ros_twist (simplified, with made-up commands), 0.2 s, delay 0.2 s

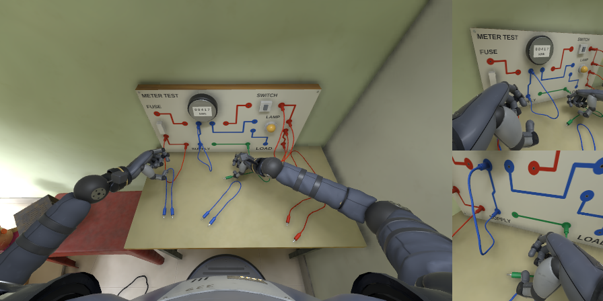R 522 -31 57, -7 56 -82, 100 2 -6, 17, tips 17 25 106, 17 69 108, 6 43 75, -10 40 66, -21 39 59. L 450 203 192, 19 -67 -72, -97 0 -26, 17, tips 17 -24 107, 17 -69 108, 6 -43 74, -10 -40 66, -21 -39 60. Base. Head 0 52. Camera 126 0 694, 62 0 -78, 0 -100 0

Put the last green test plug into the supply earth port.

right_twist: {linear: {x: -0.013, y: 0.022, z: -0.067}, angular: {x: 0.00, y: -0.12, z: 0.44}}
right_gripper: {position: 0.017}
right_thumb: {thumb_x: 0.000, thumb_y: 0.000, thumb_z: 0.000}
right_index: {index_x: 0.000, index_y: 0.000, index_z: 0.000}
right_middle: {middle_x: 0.000, middle_y: 0.000, middle_z: 0.000}
right_ring: {ring_x: 0.000, ring_y: 0.000, ring_z: 0.000}
right_little: {little_x: 0.000, little_y: 0.000, little_z: 0.000}
left_twist: {linear: {x: 0.000, y: 0.000, z: 0.000}, angular: {x: 0.00, y: 0.00, z: 0.00}}
left_gripper: {position: 0.017}
left_thumb: {thumb_x: 0.000, thumb_y: 0.000, thumb_z: 0.000}
left_index: {index_x: 0.000, index_y: 0.000, index_z: 0.000}
left_middle: {middle_x: 0.000, middle_y: 0.000, middle_z: 0.000}
left_ring: {ring_x: 0.000, ring_y: 0.000, ring_z: 0.000}
left_little: {little_x: 0.000, little_y: 0.000, little_z: 0.000}
cmd_vel: {linear: {x: 0.000, y: 0.000}, angular: {z: 0.00}}
head: {pan: 0.00, tilt: 0.00}
